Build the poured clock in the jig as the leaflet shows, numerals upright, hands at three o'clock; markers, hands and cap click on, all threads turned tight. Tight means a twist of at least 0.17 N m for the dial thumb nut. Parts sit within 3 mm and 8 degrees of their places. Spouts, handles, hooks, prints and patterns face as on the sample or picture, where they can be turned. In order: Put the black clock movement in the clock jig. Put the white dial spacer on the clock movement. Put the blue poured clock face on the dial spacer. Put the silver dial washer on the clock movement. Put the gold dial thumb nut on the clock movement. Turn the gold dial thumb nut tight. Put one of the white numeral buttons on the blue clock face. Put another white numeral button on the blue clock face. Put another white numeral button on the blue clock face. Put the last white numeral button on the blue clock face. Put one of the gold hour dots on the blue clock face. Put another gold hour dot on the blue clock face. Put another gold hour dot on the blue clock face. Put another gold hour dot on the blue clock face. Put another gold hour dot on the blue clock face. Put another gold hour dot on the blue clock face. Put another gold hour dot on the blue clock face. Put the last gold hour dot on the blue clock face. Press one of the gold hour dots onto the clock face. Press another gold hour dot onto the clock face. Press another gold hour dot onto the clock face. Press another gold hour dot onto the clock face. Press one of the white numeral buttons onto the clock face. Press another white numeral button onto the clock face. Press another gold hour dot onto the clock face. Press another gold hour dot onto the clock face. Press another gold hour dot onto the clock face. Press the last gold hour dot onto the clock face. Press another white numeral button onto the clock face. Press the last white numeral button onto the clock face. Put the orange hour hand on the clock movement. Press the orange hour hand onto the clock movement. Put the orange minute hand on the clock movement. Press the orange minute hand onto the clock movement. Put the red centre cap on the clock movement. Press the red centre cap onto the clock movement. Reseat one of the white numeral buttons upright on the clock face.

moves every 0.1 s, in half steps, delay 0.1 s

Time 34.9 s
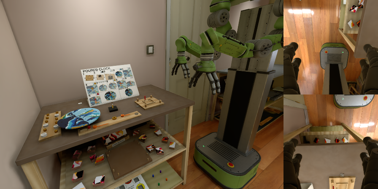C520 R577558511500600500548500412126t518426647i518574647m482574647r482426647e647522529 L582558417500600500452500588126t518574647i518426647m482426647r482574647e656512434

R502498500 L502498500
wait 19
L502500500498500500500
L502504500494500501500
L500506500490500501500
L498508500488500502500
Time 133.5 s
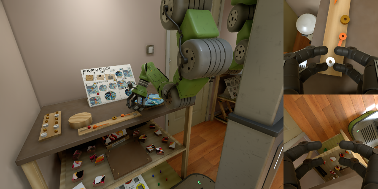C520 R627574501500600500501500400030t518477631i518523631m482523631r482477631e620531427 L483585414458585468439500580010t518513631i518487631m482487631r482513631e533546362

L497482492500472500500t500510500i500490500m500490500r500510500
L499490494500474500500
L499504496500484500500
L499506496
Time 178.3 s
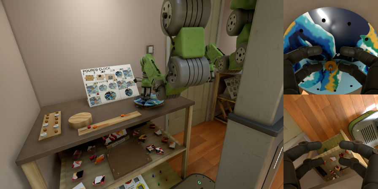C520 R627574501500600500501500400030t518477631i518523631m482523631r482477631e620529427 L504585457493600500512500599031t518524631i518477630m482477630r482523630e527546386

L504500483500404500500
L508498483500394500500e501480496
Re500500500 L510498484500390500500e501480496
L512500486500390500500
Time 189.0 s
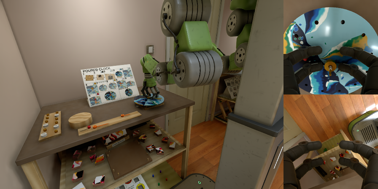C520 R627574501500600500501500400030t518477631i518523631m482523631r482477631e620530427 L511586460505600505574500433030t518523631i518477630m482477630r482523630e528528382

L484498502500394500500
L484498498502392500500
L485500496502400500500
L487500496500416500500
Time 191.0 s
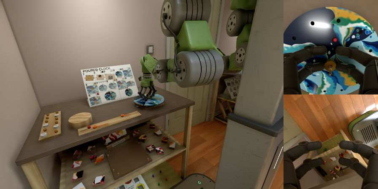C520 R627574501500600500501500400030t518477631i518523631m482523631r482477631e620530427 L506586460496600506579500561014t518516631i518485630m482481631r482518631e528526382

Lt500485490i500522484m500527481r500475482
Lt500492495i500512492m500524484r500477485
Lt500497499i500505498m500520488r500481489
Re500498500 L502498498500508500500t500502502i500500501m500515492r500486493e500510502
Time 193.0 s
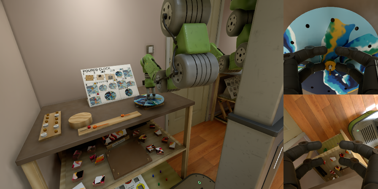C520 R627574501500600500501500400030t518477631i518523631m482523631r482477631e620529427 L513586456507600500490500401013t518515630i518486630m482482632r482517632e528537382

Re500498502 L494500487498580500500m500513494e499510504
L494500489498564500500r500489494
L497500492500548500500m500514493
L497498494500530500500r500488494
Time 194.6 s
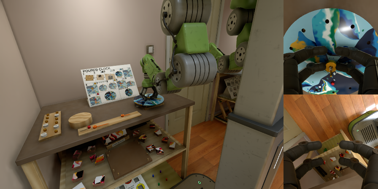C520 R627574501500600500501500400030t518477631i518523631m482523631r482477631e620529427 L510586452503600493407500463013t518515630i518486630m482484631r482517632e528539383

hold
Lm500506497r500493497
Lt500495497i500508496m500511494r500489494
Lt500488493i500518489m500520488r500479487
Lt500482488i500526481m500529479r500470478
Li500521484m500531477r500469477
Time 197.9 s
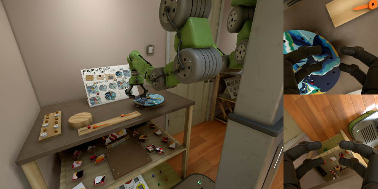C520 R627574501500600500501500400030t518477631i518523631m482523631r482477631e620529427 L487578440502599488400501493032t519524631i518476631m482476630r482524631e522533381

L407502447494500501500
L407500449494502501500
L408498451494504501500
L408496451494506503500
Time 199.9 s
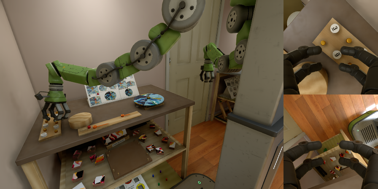C520 R627574501500600500501500400030t518477631i518523631m482523631r482477631e620529426 L387581385490594469406501535032t519524631i518476631m482476630r482524630e468524381

L493510497
hold
hold
hold
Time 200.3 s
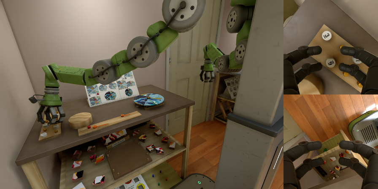C520 R627574501500600500501500400030t518477631i518523631m482523631r482477631e620529426 L384584383487594469408500538032t519524631i518476631m482476630r482524630e466523381

hold
hold
L504498501
L505498503
hold
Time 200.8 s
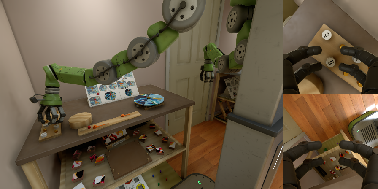C520 R627574501500600500501500400030t518477631i518523631m482523631r482477631e620529426 L384584384487594469408500538032t519524631i518476631m482476630r482524630e466523381

hold
hold
L502506498
L502516498
L502522500
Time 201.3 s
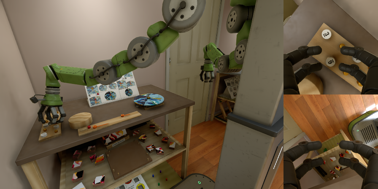C520 R627574501500600500501500400030t518477631i518523631m482523631r482477631e620529426 L384584384487594469408500539032t519524631i518476631m482476630r482524630e466523381

L500522500
L502520500
L502514500t500498499i500503500m500503500r500497500
L504510499t500495499i500505500m500505500r500495500
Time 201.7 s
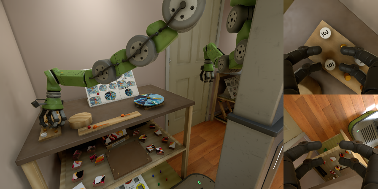C520 R627574501500600500501500400030t518477631i518523631m482523631r482477631e620529426 L384589384487594469408500538032t519524631i518476631m482476630r482524630e465522381

Li500505500
Li500505500m500505500r500495500
Lt500498500m500504500
Lt500498500
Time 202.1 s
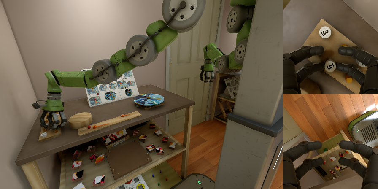C520 R627574501500600500501500400030t518477631i518523631m482523631r482477631e620529426 L384591384487594469408500538022t519520630i518482631m482481630r482519630e465522381

Lt500500501m500501500r500499500
Lt500498499i500507497m500507497r500493497
Lt500493495i500514492m500514492r500485492
Lt500490493i500518489m500519488r500481488
L502496498t500500502i500495503m500500501r500500501
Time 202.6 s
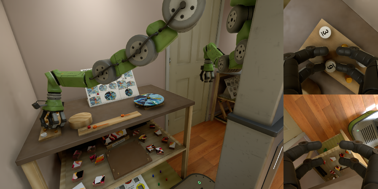C520 R627574501500600500501500400030t518477631i518523631m482523631r482477631e620529426 L384591384487594469408500538007t519515628i518491626m482483630r482517630e465522381

L502484500
L504470499
L506450499
L512436502500496500500
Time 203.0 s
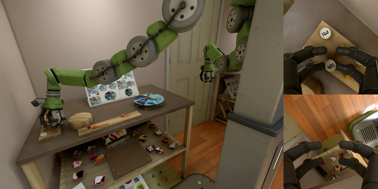C520 R627574501500600500501500400030t518477631i518523631m482523631r482477631e620529426 L384587384487594469408500539015t519516631i518485631m482482631r482518631e466523381

L539446514502478500500i500499500m500502499r500498499
L569466528504462497500
L587484538506452497500
L595494542506446497500r500497499
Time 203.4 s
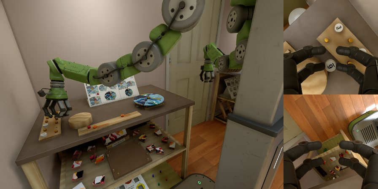C520 R627574501500600500501500400030t518477631i518523631m482523631r482477631e620529426 L394577389493595469402499520017t519517631i518483631m482482631r482518631e470525382

L600500544508444497500m500503499
L600500544508444499500
L598502544508446499500
L598502546508448499500
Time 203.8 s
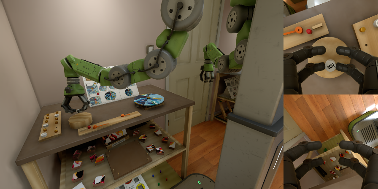C520 R627574501500600500501500400030t518477631i518523631m482523631r482477631e620529426 L415577398504597474402498480017t519517631i518483631m482482631r482518631e480529383

L598502548508450501500m500503498r500497498
L598504550508452501500
L596504550508454501500m500504498r500496498
L595504553509456503500
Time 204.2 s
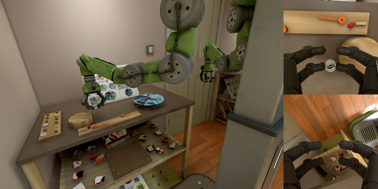C520 R627574501500600500501500400030t518477631i518523631m482523631r482477631e620529426 L435578409509598483415499447017t519517631i518483631m482483631r482517631e494528382

L595506553509460503500
L597506552509462503500
L597506552507464503500
Re500502502 L596506550507466503500e556490485
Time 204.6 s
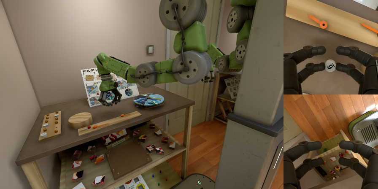C520 R627574501500600500501500400030t518477631i518523631m482523631r482477631e620529426 L455578421509599491434499425017t519517631i518483631m482483631r482517631e508528380

L598504546504466501500m500504498e550502484
L601502540502466500500r500496498e543510488
L604502533499466494500e537510488
L605498527497466490500e529506490
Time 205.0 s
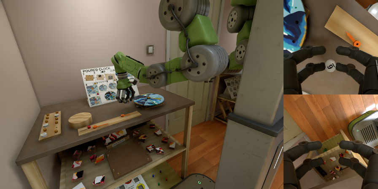C520 R627574501500600500501500400030t518477631i518523631m482523631r482477631e620529427 L477579431508600495454499411017t519517631i518483631m482483630r482517631e519528376

L604498519496466486500m500505499e525504490
L605496515495468482500r500495499e522502487
L607494510497468480500e520502485
L606494506497468478500m500505498e519504481
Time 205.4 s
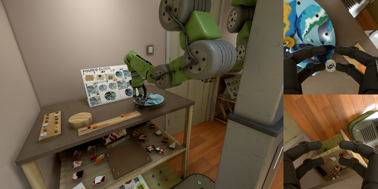C520 R627574501500600500501500400030t518477631i518523631m482523631r482477631e620529427 L496578435517598495474500403017t519517631i518483631m482483631r482517631e525529373

L600496505497470478500r500495498e517506481
L588500505497474480500e515506480
L557512502500482486500
L526520500501490492500m500505497
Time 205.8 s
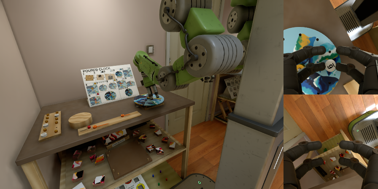C520 R627574501500600500501500400030t518477631i518523631m482523631r482477631e620529427 L519577437532595499497500400017t519517631i518483631m482483631r482517631e530531369

L508516499r500495497
hold
hold
hold
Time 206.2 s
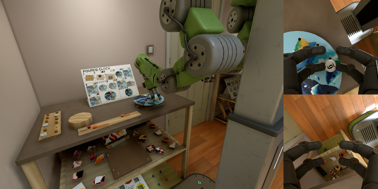C520 R627574501500600500501500400030t518477631i518523631m482523631r482477631e620529427 L521580438534594500500500400017t519517631i518483631m482483631r482517631e530532368

hold
hold
L499500496r500494498
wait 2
Lm500506498
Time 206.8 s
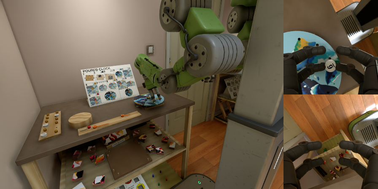C520 R627574501500600500501500400030t518477631i518523631m482523631r482477631e620529427 L521580437534594500500500400017t519517631i518483631m482483630r482517631e530533367

hold
hold
L506506499
L510512500m500506497r500494497
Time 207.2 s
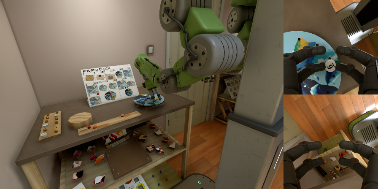C520 R627574501500600500501500400030t518477631i518523631m482523631r482477631e620529427 L521580437534594500500500400017t519517631i518483631m482483631r482517631e530533367

L510514499
L508512497500498500500
L504512497
L502512498
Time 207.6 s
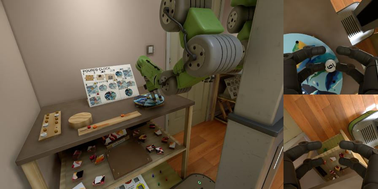C520 R627574501500600500501500400030t518477631i518523631m482523631r482477631e620529427 L523583437534594500501500400017t519517631i518483631m482483631r482517631e531534367

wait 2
L500500498
hold
Lt500503500i500497500m500503498r500497498
Lt500507499i500493500m500497498r500502498
Li500493500m500496498r500504498
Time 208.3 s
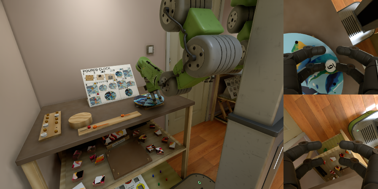C520 R627574501500600500501500400030t518477631i518523631m482523631r482477631e620529427 L523584438534594500501500400017t519517631i518483631m482483630r482517630e531535367

Lt500505500m500495499r500505499
Lm500496501r500505500
Lm500496502r500504502
hold
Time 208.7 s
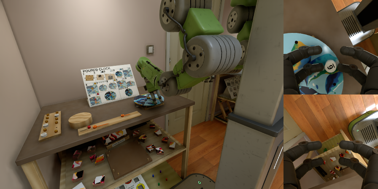C520 R627574501500600500501500400030t518477631i518523631m482523631r482477631e620529427 L523585438534594500501500400032t519524631i518476631m482478629r482522629e531535367

hold
hold
hold
L500486498
L496474499
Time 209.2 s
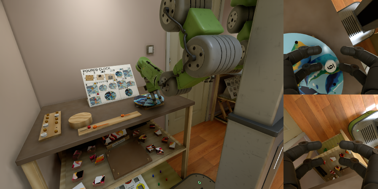C520 R627574501500600500501500400030t518477631i518523631m482523631r482477631e620529427 L523584438534594500501500400032t519524631i518476631m482476630r482524631e531535367

L476474502500492502500
L450482505499482506500
L422492508500472510500
L404498510498466512500
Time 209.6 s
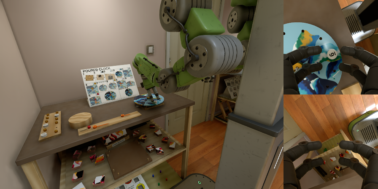C520 R627574501500600500501500400030t518477631i518523631m482523631r482477631e620529427 L516580439531595503510500400032t519524631i518476631m482476630r482524631e530532368

L397502511498464514500
L395504512496464515500
L394504510496462513500
L395502504496460513500
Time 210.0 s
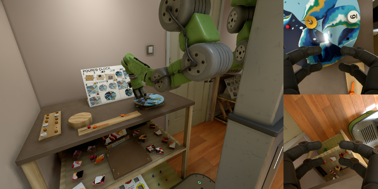C520 R627574501500600500501500400030t518477631i518523631m482523631r482477631e620529427 L493581441521597507536499407032t519524631i518476631m482476630r482524631e524533374

L394500496498458510500
L393500490497456509500
L394500481499454504500
L397500475500452502500
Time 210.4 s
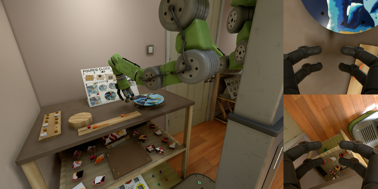C520 R627574501500600500501500400030t518477631i518523631m482523631r482477631e620529427 L472581441514599509560499420032t519524631i518476631m482476630r482524631e516532379

L398500467502450502500
L401500460504450501500
L404498452506448499500
L405498447508446499500
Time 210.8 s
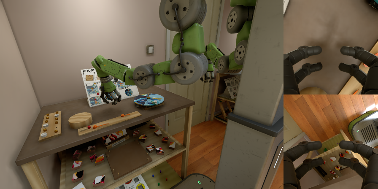C520 R627574501500600500501500400030t518477631i518523631m482523631r482477631e620529427 L448581433510598516587499451032t519524631i518476631m482476630r482524631e506530380

L407498445508448499500
L409498443508448501500
L411498443510448500500
L411498443510448500500
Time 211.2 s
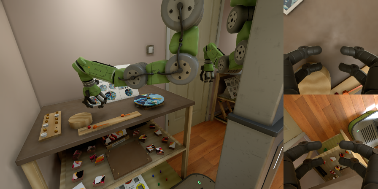C520 R627574501500600500501500400030t518477631i518523631m482523631r482477631e620529427 L427581422504597524599499488032t519524631i518476631m482476630r482524631e497528377

L410496441510448502500
L414498438509446505500
L417498433511444504500
L421498431511444506500
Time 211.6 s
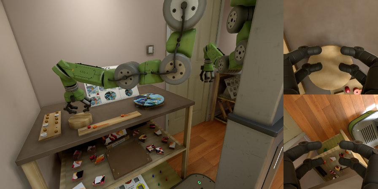C520 R627574501500600500501500400030t518477631i518523631m482523631r482477631e620529427 L408581409492595530596499527032t519524631i518476631m482476630r482524631e488526372

L426498426511442508500
L430496424512440510500
L433496419512440512500
L437498416510440515500
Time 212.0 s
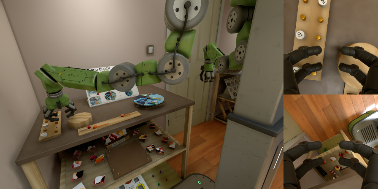C520 R627574501500600500501500400030t518477631i518523631m482523631r482477631e620529427 L391580393474591532576499565032t519524631i518476631m482476630r482524631e484526366

L441498418508440515500
L448500425508444515500
L466506450506462511500
L484514474501480508500
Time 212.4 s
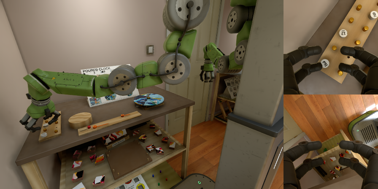C520 R627574501500600500501500400030t518477631i518523631m482523631r482477631e620529427 L378581376454586523543499590032t519524631i518476631m482476630r482524631e484528361

L495510491
hold
hold
hold
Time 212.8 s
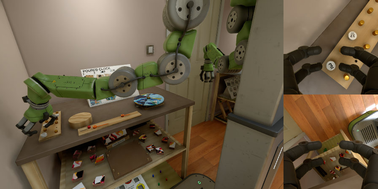C520 R627574501500600500501500400030t518477631i518523631m482523631r482477631e620529427 L377583374451585520539500592032t519524631i518476631m482476630r482524631e484529361

hold
hold
L504498501
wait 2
L502496500
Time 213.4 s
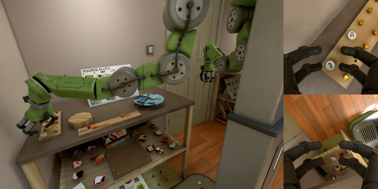C520 R627574501500600500501500400030t518477631i518523631m482523631r482477631e620529427 L377583374451585520539500592032t519524631i518476631m482476630r482524631e485529361

hold
L502500500
L504510499
L504520497
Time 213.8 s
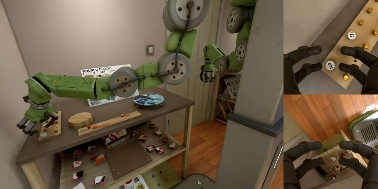C520 R627574501500600500501500400030t518477631i518523631m482523631r482477631e620529427 L377583374451585520539500592032t519524631i518476631m482476630r482524631e485529361

L504524497
L504522497
L502520500
L502516500
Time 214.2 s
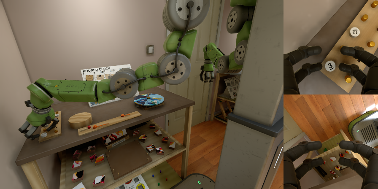C520 R627574501500600500501500400030t518477631i518523631m482523631r482477631e620529427 L377588374451585520539500592032t519524631i518476631m482476630r482524631e485531361

L502508500
hold
Lt500495500i500503500m500503500r500497500
Lt500493500i500505500m500505500r500495500
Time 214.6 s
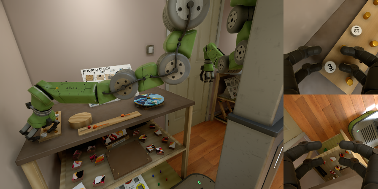C520 R627574501500600500501500400030t518477631i518523631m482523631r482477631e620529427 L377590374451585520539500592032t519524631i518476631m482476630r482524630e485531361

Li500505500
Li500505500m500505500r500495500
Lt500501500i500501500m500501500r500499500
Lt500498497i500508496m500508496r500492496
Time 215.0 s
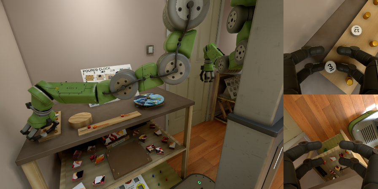C520 R627574501500600500501500400030t518477631i518523631m482523631r482477631e620529427 L377590374451585520539500592020t519518631i518482631m482481630r482519630e485531361

Lt500490493i500518489m500518490r500482490
Lt500484489i500525482m500525483r500475483
L502496500t500489494i500517490m500522487r500478487
L502484500t500507505i500487509m500500502r500500502
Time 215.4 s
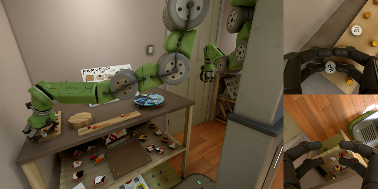C520 R627574501500600500501500400030t518477631i518523631m482523631r482477631e620529427 L377590374451585520539500592000t519509624i518496622m482483629r482517629e485531361

L502468500
L502446500t500507505r500500502
L506430501
L520426513500502498500m500502500
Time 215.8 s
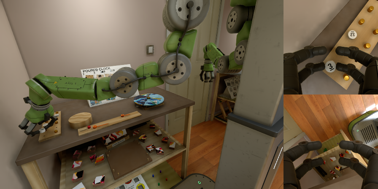C520 R627574501500600500501500400030t518477631i518523631m482523631r482477631e620529427 L377582374451585520539501592016t519516630i518484631m482482631r482518632e485530361

L539434529499506496500
L562458547499510494500m500502499r500498499
L578486561497514492500t499500500m500502499
L585500570497516492500
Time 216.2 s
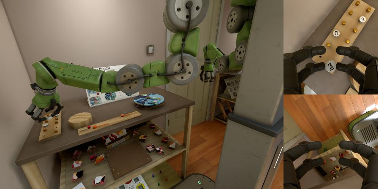C520 R627574501500600500501500400030t518477631i518523631m482523631r482477631e620529427 L387571382454586522543500590017t519517630i518483631m482482632r482518632e490527362

L587502570497514492500m500503498r500497498
L587504570497514492500
L585502570497516492500
L585502568497518490500r500497499
